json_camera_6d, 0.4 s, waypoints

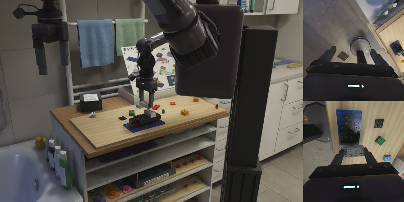R -26 9 1412, -1 94 35, -67 -27 70, 62. L -280 -102 821, -1 94 35, 21 -34 92, 110. Base. Camera 618, 1 -94 -35
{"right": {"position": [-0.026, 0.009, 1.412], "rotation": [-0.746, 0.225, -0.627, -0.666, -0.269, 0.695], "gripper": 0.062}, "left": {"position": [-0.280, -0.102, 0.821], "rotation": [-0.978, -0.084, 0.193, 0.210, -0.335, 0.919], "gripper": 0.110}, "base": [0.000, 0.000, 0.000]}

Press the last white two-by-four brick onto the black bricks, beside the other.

{"right": {"position": [-0.038, 0.031, 1.385], "rotation": [-0.826, 0.188, -0.531, -0.563, -0.292, 0.773], "gripper": 0.053}, "left": {"position": [-0.281, -0.102, 0.820], "rotation": [-0.978, -0.084, 0.193, 0.210, -0.336, 0.918], "gripper": 0.110}, "base": [0.000, 0.000, 0.000]}
